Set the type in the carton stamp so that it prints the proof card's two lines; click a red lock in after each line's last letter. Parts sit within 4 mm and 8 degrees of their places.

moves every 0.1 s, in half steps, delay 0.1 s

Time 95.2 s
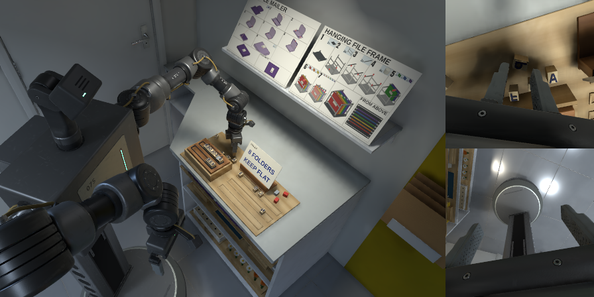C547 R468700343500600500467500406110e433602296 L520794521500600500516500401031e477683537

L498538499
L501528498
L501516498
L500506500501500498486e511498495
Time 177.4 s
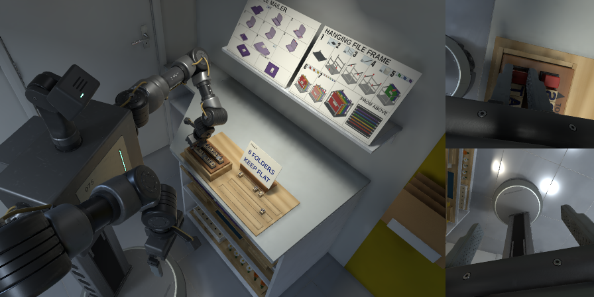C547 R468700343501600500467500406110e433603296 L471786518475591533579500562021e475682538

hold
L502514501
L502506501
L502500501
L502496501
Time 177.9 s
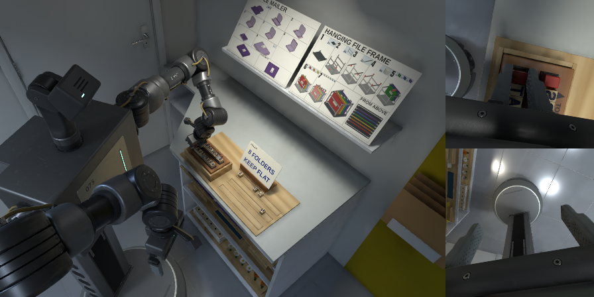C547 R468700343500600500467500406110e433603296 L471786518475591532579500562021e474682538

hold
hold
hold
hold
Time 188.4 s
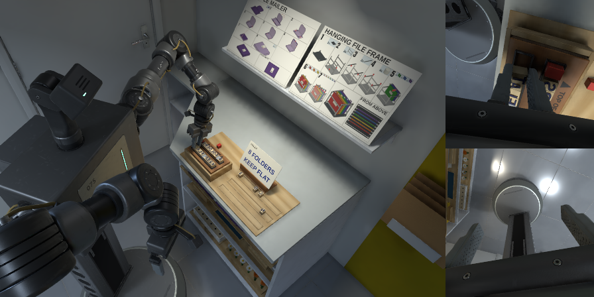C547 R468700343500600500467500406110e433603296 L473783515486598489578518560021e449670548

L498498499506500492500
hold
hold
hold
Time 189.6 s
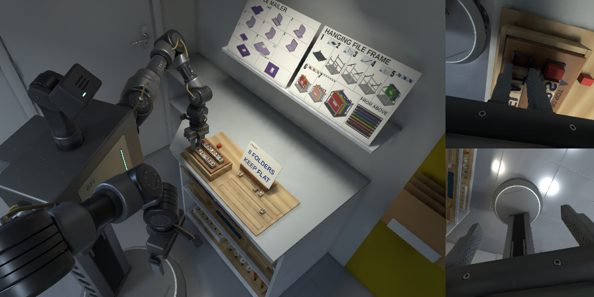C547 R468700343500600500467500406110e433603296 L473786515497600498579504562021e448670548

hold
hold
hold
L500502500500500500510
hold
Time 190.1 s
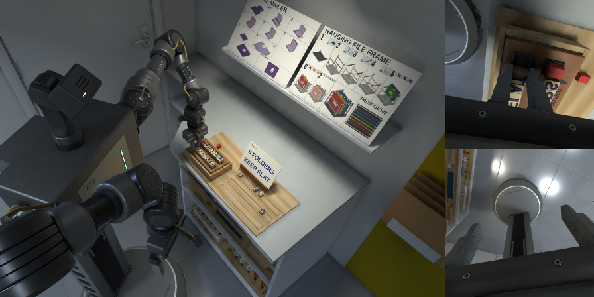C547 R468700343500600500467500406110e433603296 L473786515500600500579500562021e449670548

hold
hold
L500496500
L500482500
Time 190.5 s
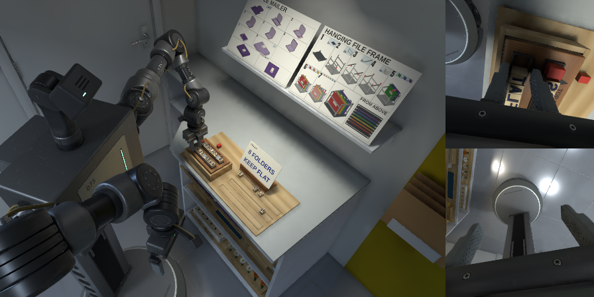C547 R468700343500600500467500406110e433603296 L473786515500600500579500562031e449670548

L502466501
L515444510e466482504
L532438524e466482504
L564468548e494500501
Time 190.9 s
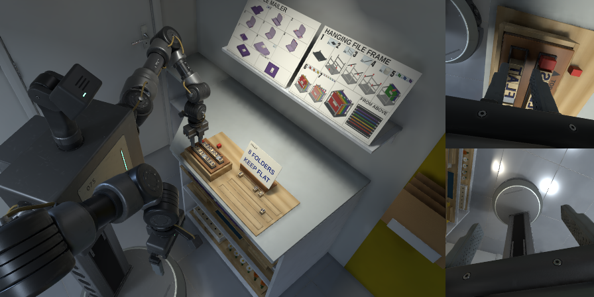C547 R468700343500600500467500406110e433603296 L476777517500600500579500562031e443666549

L589514565
L601552572
L592566567
L569570551
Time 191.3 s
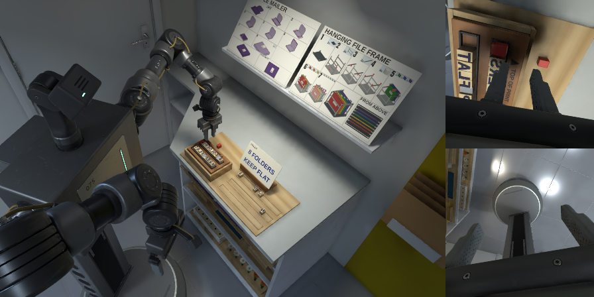C547 R468700343500600500467500406110e433603296 L494783530499600500579501562031e453672547

L542564531
L517548514
L504528505
L500510500
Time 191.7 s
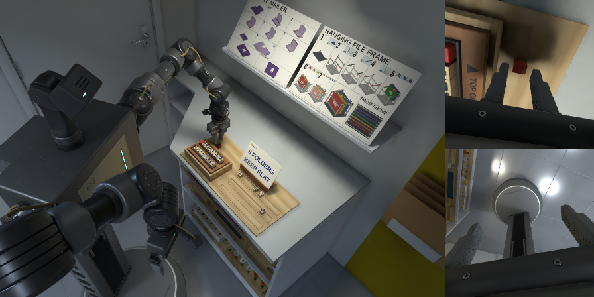C547 R468700343500600500467500406110e433603296 L500793534500600500579500562031e460677545

L500504500
hold
hold
hold
L503512499
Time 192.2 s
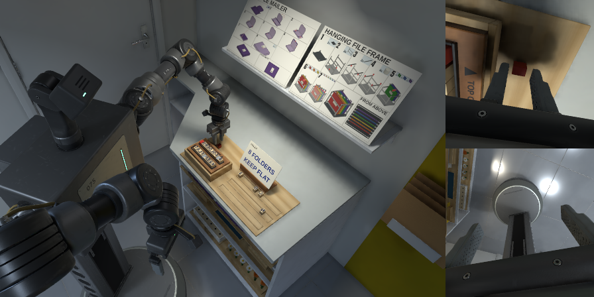C547 R468700343500600500467500406110e433603296 L500794534500600500579500562031e461678545

L505526496500498500500
L505534496
L502530497
L500518500
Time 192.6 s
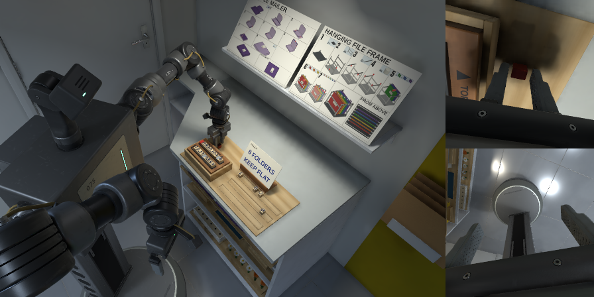C547 R468700343500600500467500406110e433603296 L501799534500600500578500562031e464681543

L498508499500500500483
hold
hold
hold
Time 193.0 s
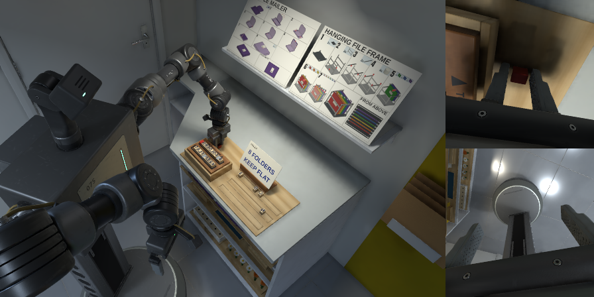C547 R468700343500600500467500406110e433603296 L501800534500600500578500562021e465681543

hold
hold
L500496500
L500484500500500500490
L497466498
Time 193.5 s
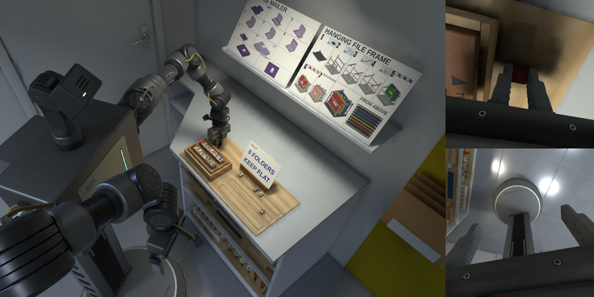C547 R468700343500600500467500406110e433603296 L501799534500600500578500562021e464681543

L484432492499500502500
L465406484495500504500
L438400470493500507500
L417416459492500509500e423456518
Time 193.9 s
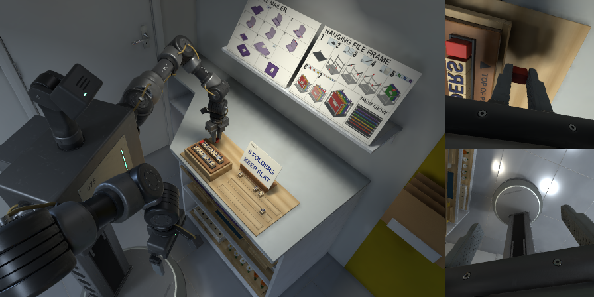C547 R468700343500600500467500406110e433603296 L494784531498600498578503562021e454672547

L401444450493500510500e432466512
L396470447492502512500e444474508
L409498453493502510500
L430516465493500507500
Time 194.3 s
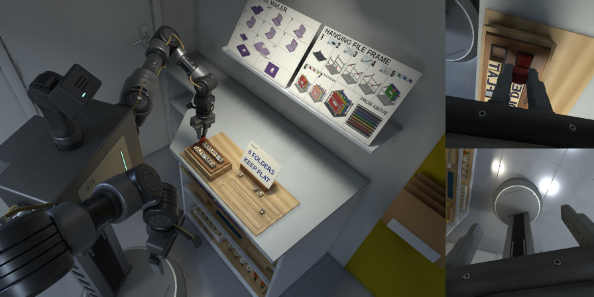C547 R468700343500600500467500406110e433603296 L475776521491599494578511561021e442666549

L458522479
L484516492
L497508498
L498504499
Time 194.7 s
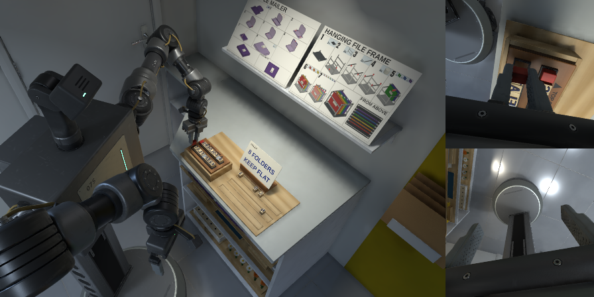C547 R468700343500600500467500406110e433603296 L470780519490599492578513561021e442666549

hold
hold
hold
L500512500
L500524500
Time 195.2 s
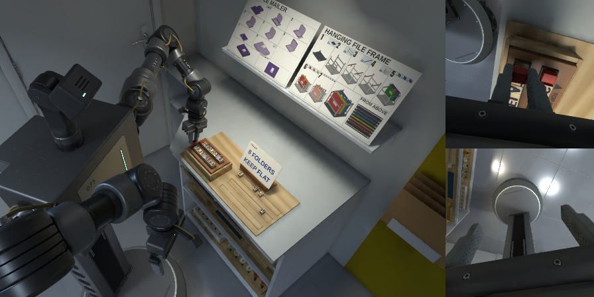C547 R468700343500600500467500406110e433603296 L470780519490599492578513561021e443666549

L502522497
L506512494
L506508494
L502508497
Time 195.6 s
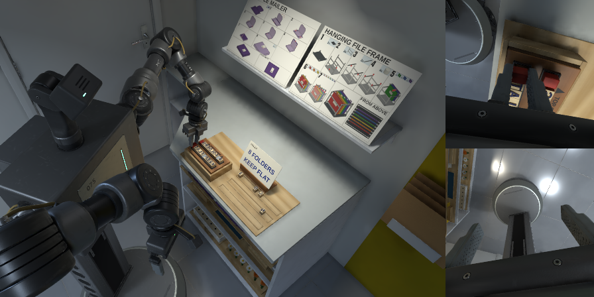C547 R468700343500600500467500406110e433603296 L471784518490599492578513561021e446668549

L502506501
L502504504501500498500
L501504503507500493500
L498504499512500486500
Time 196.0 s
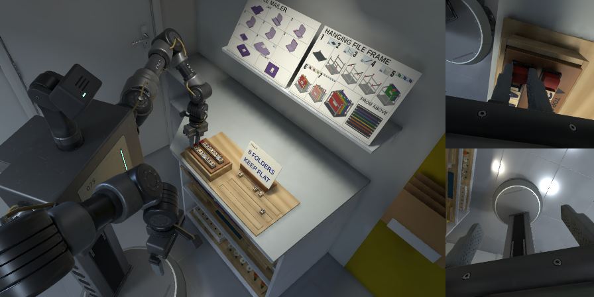C547 R468700343500600500467500406110e433603296 L471785518490599492578513561021e446669549

L498508499513500485500
L498508499508500488500
L497506501504500493500
hold
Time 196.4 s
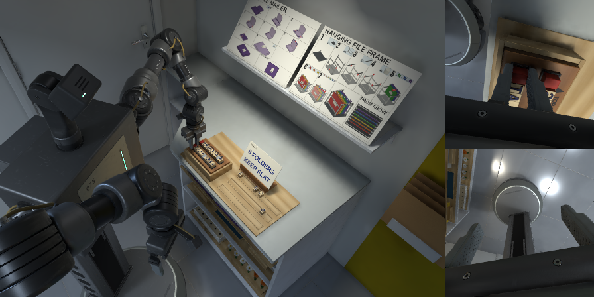C547 R468700343500600500467500406110e433603296 L470786518499600500579501562021e445668549

hold
L501510498
L501518498
L501526498
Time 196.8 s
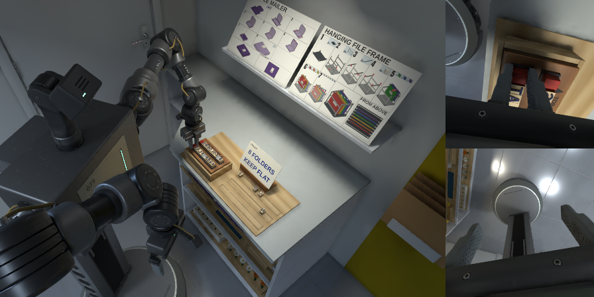C547 R468700343500600500467500406110e433603296 L470786518500600500578500562021e445668549

L501530498
L501532498
hold
hold
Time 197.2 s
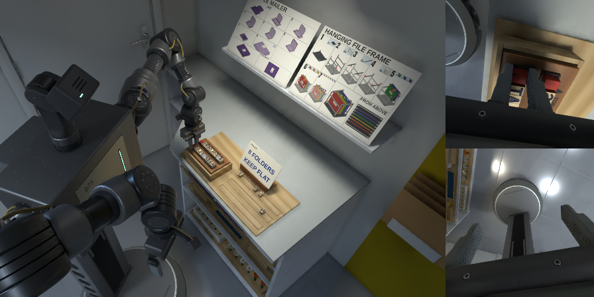C547 R467700342501600500467501406110e434603296 L470787518501600501578499562021e446668549

hold
hold
L501518498
L501506498
L501500498
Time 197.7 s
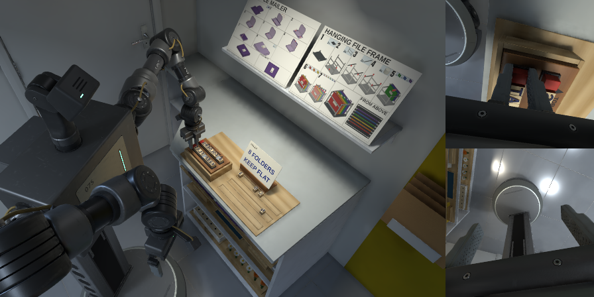C547 R468700343500600500467500406110e433603296 L470787518501600500578499562021e445668549

L501496498
L501494498
hold
hold
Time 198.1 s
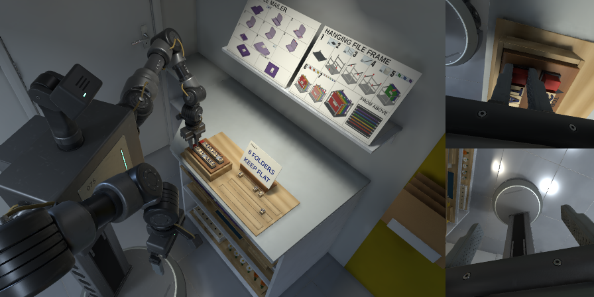C547 R468700343500600500466500406110e433603296 L470786518500600500579500562021e445668549

hold
L501500498500500500510
hold
L501486498e483498503
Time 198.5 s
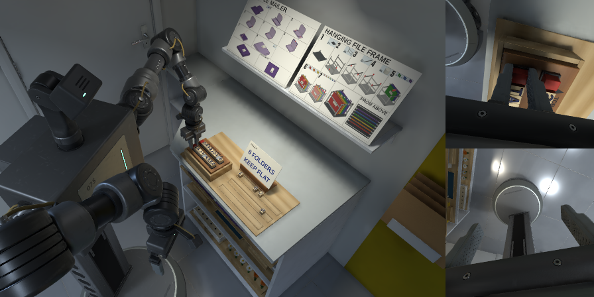C547 R468700343500600500467500406110e433603296 L471786518500600500579500562030e446668549

L502464497e471486504
L512426486e464478503
L523398472500500500531
L544390452
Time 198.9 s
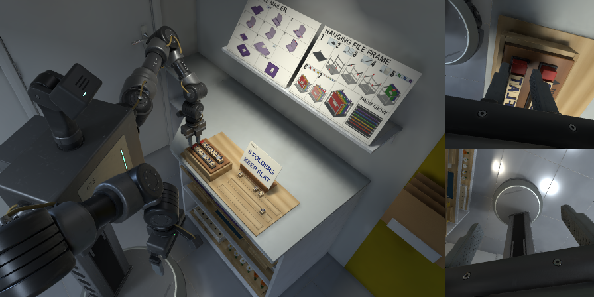C547 R468700344500600500467500406110e433603296 L472776517500600500579500562038e440665549

L562398436500500500540
L581422422502500501540
L582448420e613534479
L558472442e588520480
